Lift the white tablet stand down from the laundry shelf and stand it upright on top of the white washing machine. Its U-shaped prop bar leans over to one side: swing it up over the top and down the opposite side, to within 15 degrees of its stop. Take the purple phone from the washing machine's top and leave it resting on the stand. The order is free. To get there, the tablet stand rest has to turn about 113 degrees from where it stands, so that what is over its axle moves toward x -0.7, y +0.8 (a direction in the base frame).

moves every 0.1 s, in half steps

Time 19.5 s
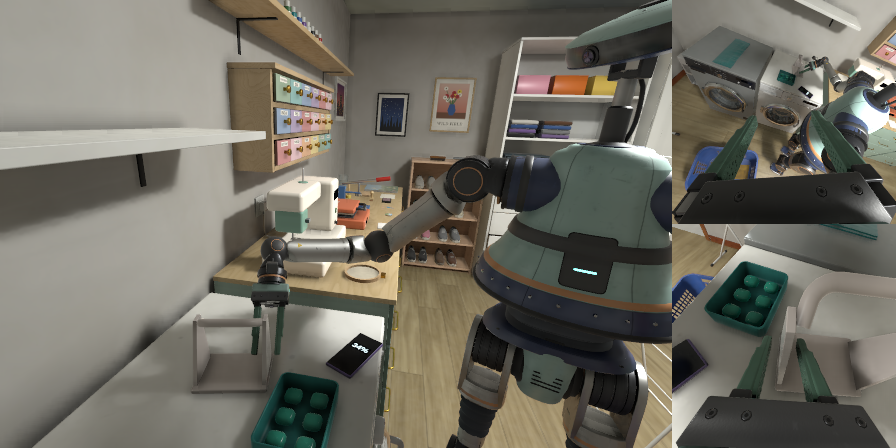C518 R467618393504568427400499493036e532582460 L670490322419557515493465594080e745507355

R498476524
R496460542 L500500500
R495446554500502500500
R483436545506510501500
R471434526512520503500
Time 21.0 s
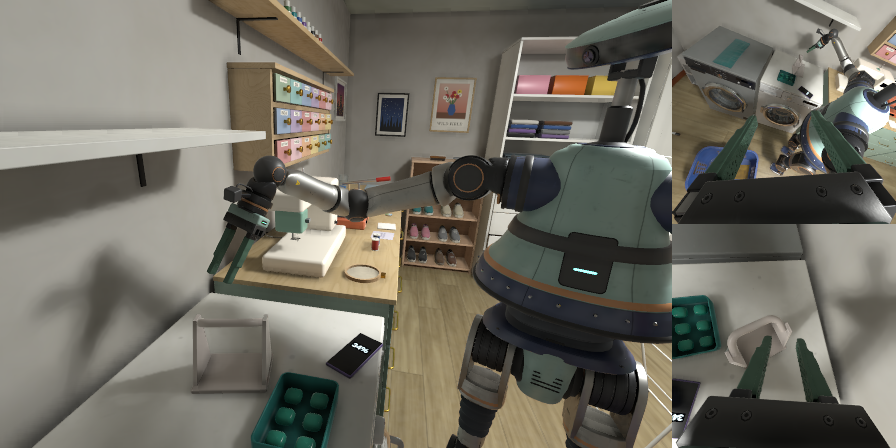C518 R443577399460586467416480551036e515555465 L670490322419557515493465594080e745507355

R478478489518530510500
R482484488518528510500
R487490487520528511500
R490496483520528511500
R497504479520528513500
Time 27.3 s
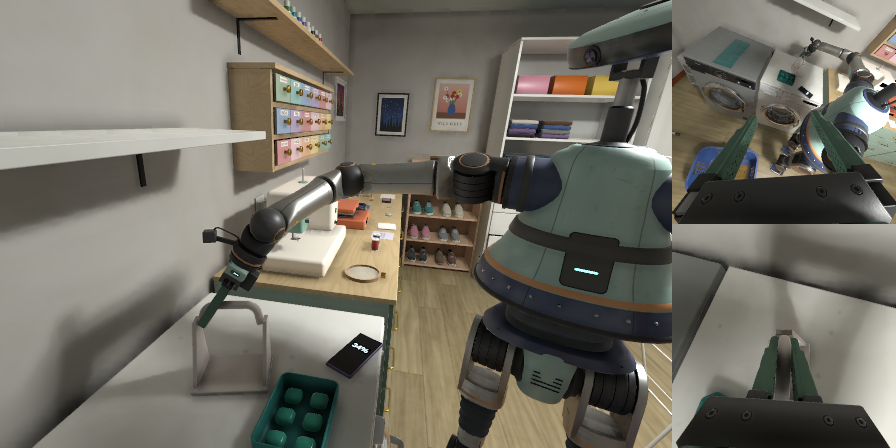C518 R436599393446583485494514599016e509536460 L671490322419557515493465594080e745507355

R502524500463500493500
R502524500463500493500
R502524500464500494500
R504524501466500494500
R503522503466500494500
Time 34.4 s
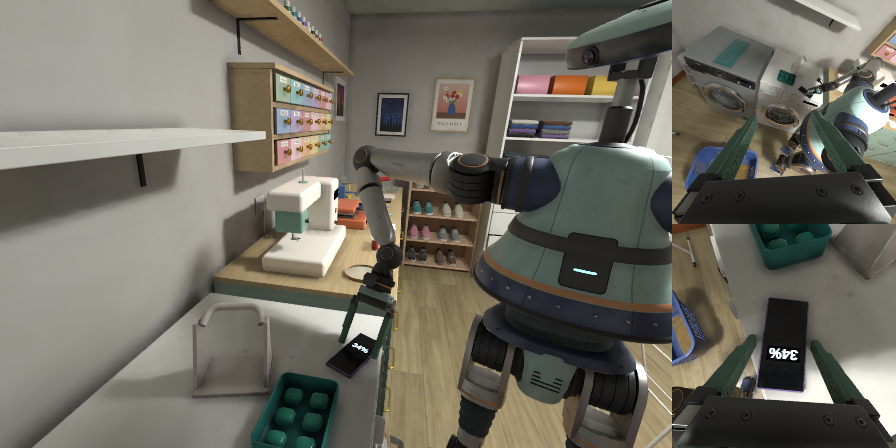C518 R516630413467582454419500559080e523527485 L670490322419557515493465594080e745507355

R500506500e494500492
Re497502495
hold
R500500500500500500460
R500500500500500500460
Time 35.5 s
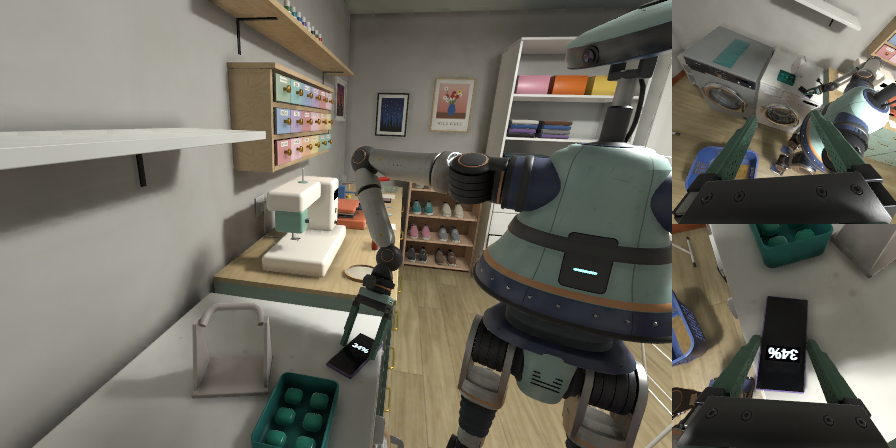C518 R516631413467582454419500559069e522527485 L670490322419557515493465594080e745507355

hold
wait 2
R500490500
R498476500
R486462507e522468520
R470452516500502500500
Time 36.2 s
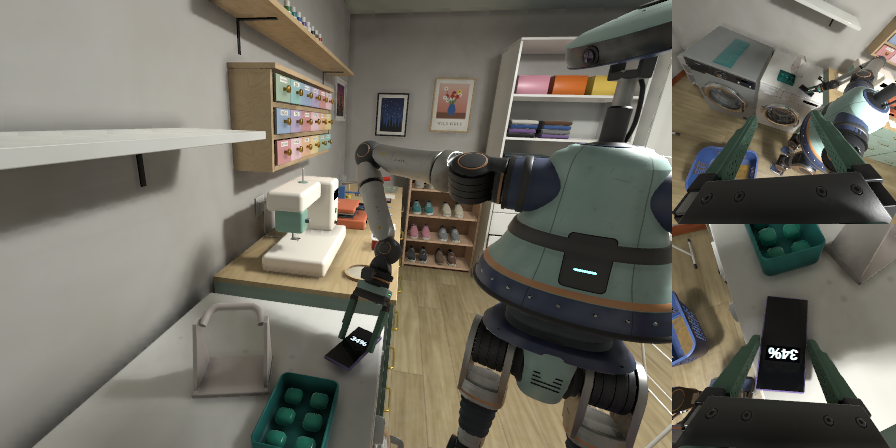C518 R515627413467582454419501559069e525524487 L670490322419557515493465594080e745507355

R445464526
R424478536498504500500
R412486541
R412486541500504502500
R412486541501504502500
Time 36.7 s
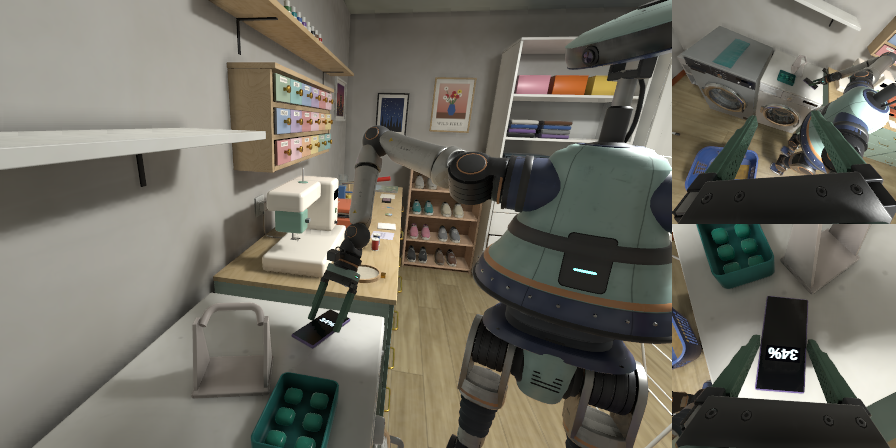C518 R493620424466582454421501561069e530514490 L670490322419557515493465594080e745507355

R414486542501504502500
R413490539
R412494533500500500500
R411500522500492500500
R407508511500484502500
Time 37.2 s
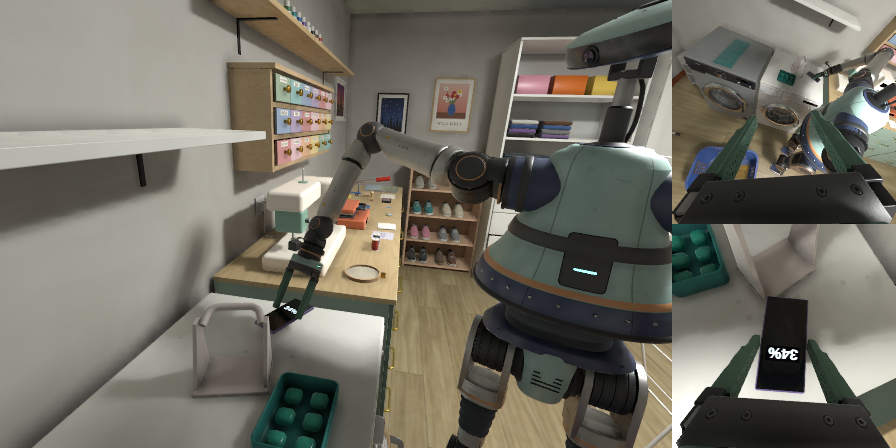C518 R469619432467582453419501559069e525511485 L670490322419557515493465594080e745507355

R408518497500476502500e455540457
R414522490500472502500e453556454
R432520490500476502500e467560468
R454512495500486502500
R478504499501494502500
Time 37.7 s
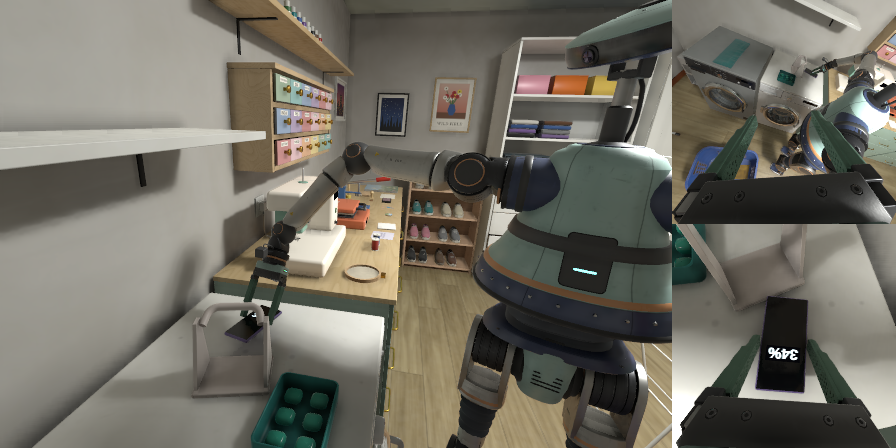C518 R452623430476582447409501542069e516524475 L670490322419557515493465594080e745508355

hold
R498498500500500500500
hold
hold
R500498492500494500500
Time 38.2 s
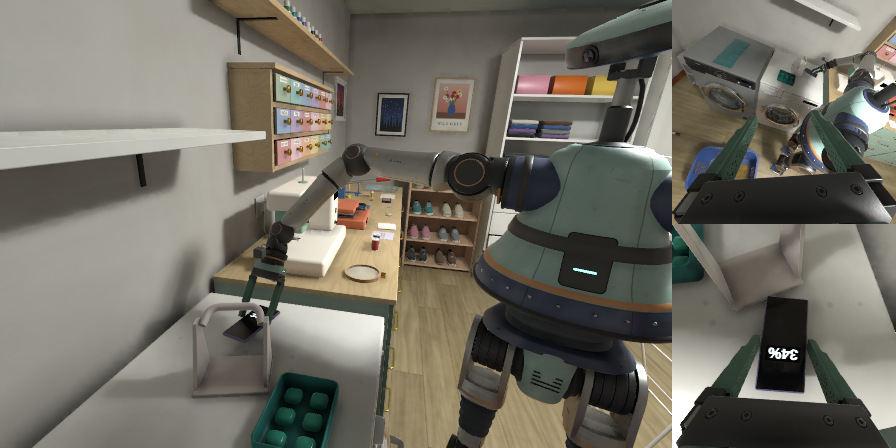C518 R451624430477582448409500542069e516525475 L670490322419557515493465594080e745508355

R500498482500486500500
R497500470500478500500
R495500462500470500500
R494500455500468500500
R494500457500468502500
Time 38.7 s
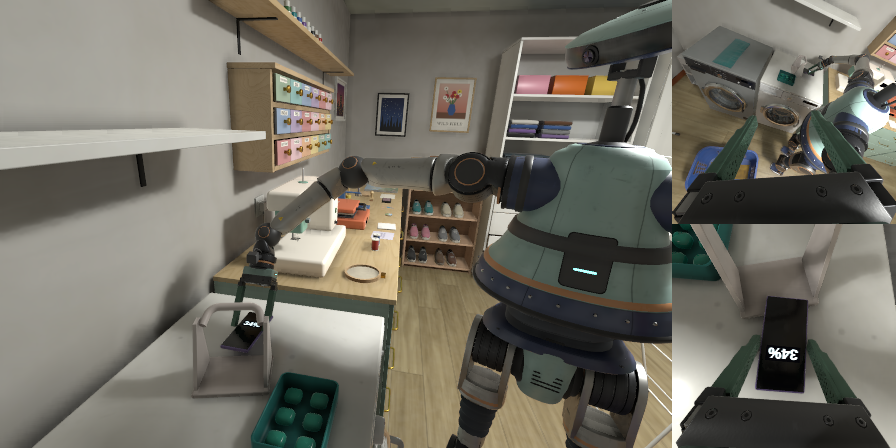C518 R450624421490582444402501518069e514533471 L670490322419557515493465594080e745507355

R494498457500468502500
R495498458500468500500
R497500450500472500500
R499504442500476502500
R500504436500484502500
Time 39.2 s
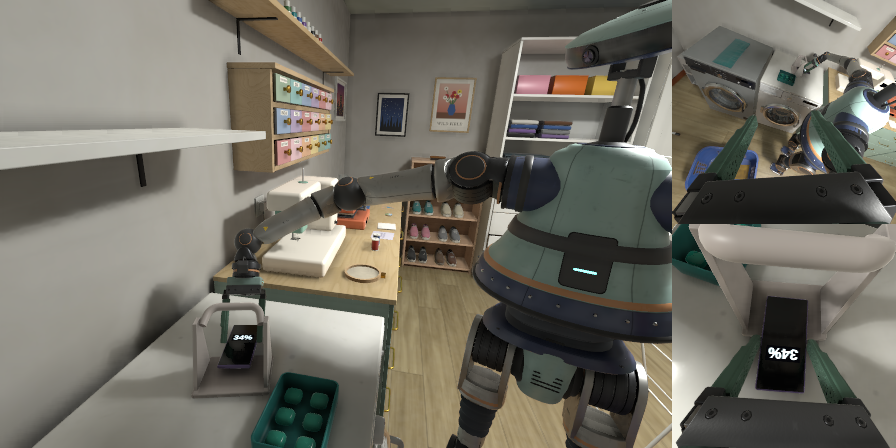C518 R449624408505582443400500492069e510546460 L670490322419557515493465594080e745507355

R504504437
R506504440
R505506446
R504512464
R502518484
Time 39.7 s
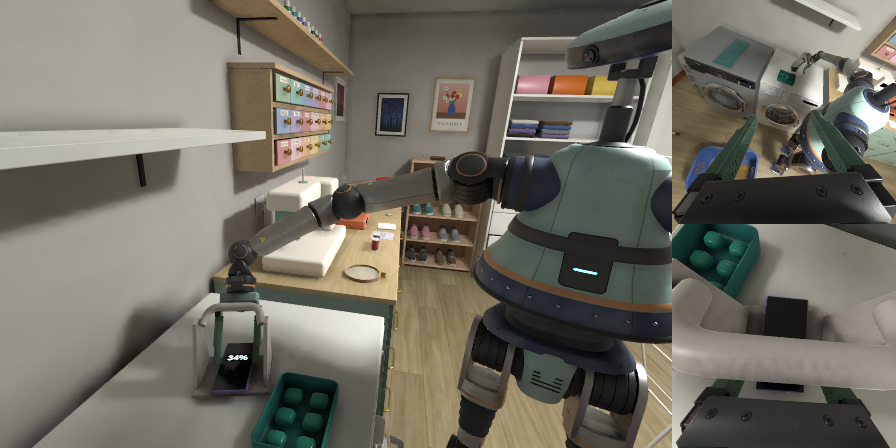C518 R451627394505582444400500491069e509550452 L670490322419557515493465594080e745507355

R501514494
R500508498
R500504500500498500500
hold
R500504500500500500500
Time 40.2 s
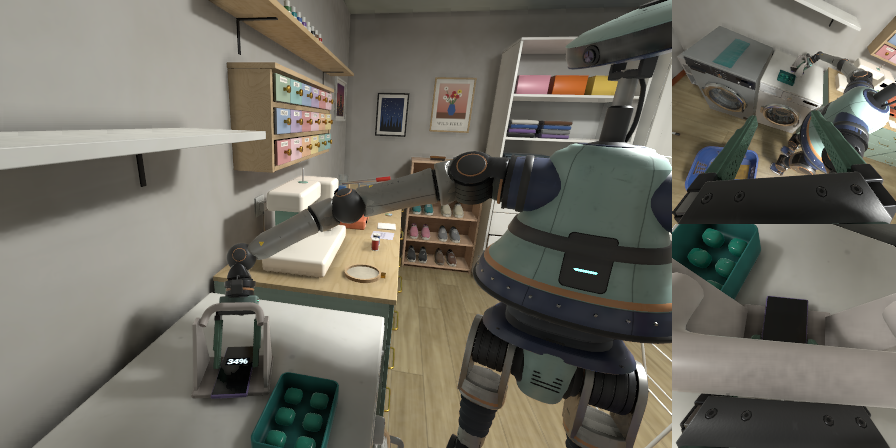C518 R451628394506582444400500490069e509551449 L670490322419557515493465594080e745507355

hold
hold
R502502500
R502500499500500500511
hold
hold
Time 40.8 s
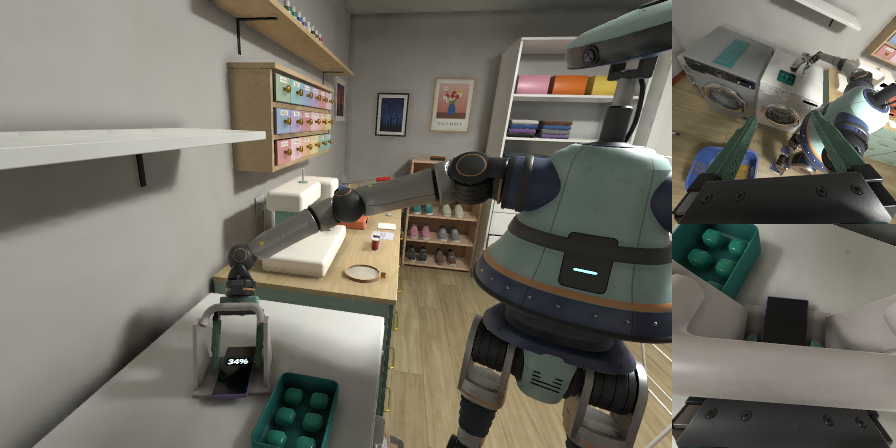C518 R451628394506582444400500490080e509551450 L670490322419557515493465594080e745508355

hold
R500498502
R499492506
R498486510
R497476520
R497468532
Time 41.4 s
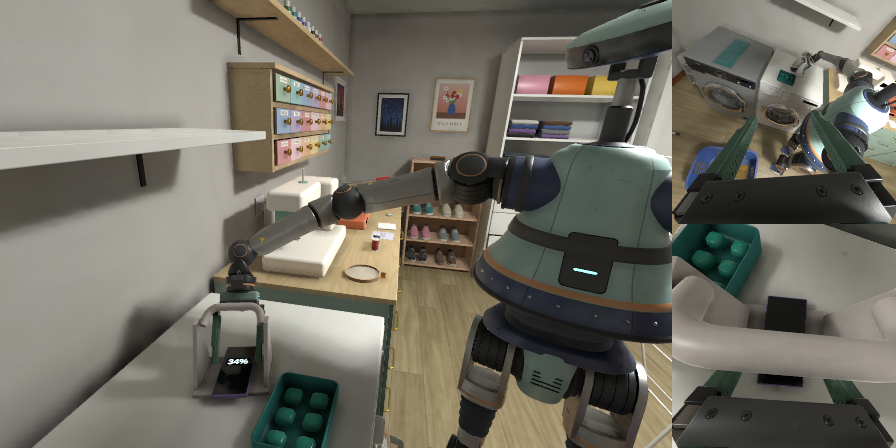C518 R451625396506582444400500490080e509549453 L670490322419557515493465594080e745507355

R494464550
R493464564
R492464570
R492466568
R495472554
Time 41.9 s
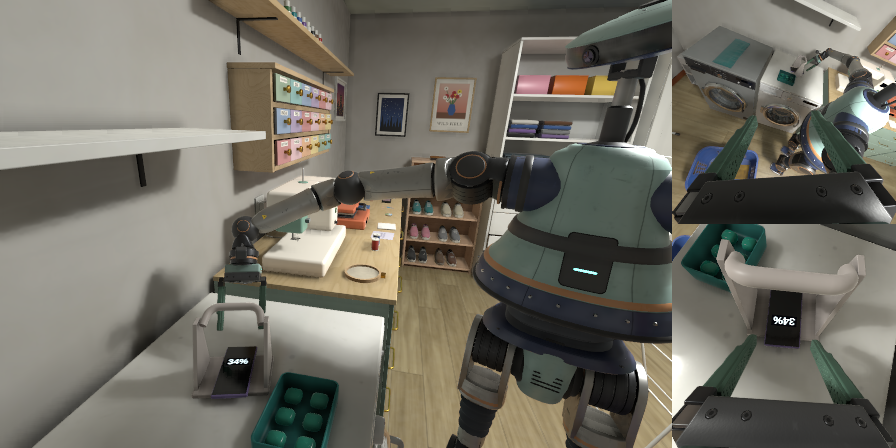C518 R449616411506582443400500490080e511542462 L670490322419557515493465594080e745507355

R497482538
R498492518
R499498506
hold
hold
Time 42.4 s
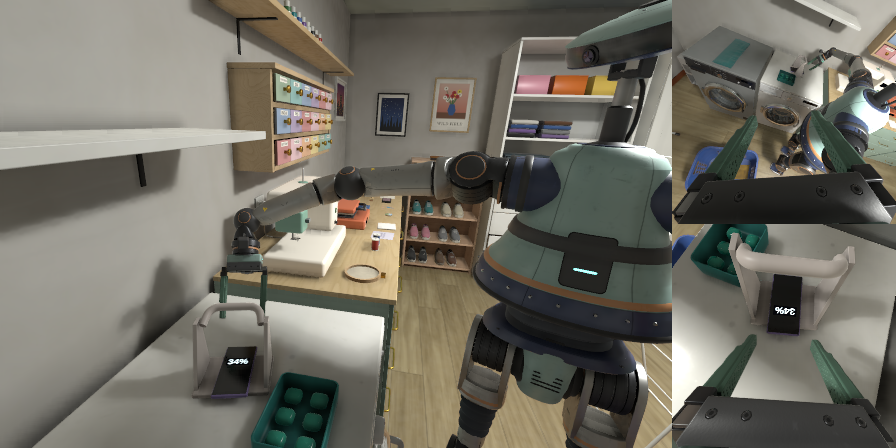C518 R448613418506582443400500490080e511540464 L670490322419557515493465594080e745507355

hold
R500500500
hold
hold
hold
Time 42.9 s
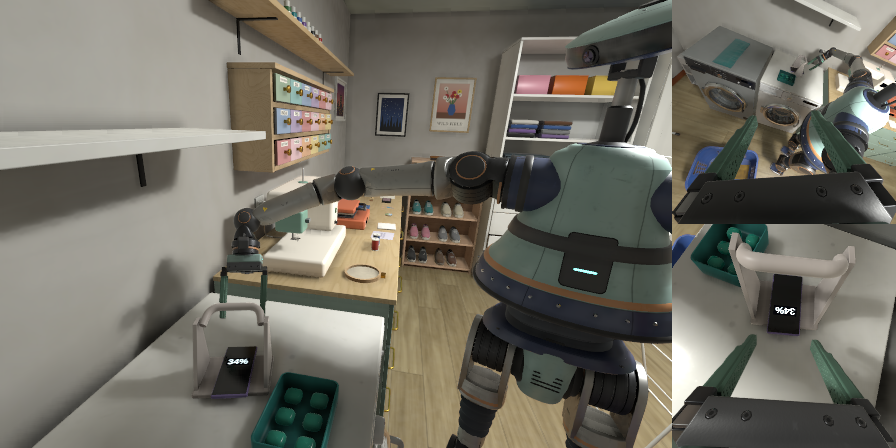C518 R448613418506582443400500490080e511540464 L670490322419557515493465594080e745507355

done
